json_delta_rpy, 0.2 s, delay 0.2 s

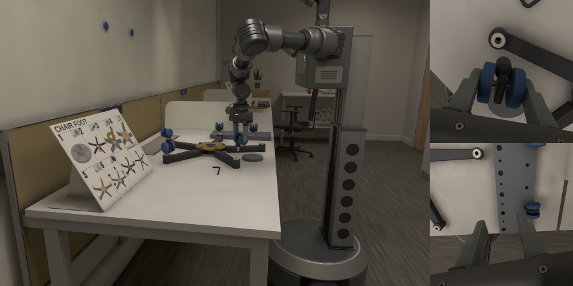R 451 -279 334, 1 0 -100, 10 -100 0, 38. L 426 262 130, -1 0 -100, 66 -75 0, 51. Base. Camera 419 1599 429, 9 -97 -24, -100 -9 0

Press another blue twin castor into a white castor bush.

{"left": {"position": {"x": -0.1, "y": 0.2, "z": 0.0}, "rotation": {"roll": -0.1, "pitch": 0.3, "yaw": -0.2}, "grip": 0.38}}
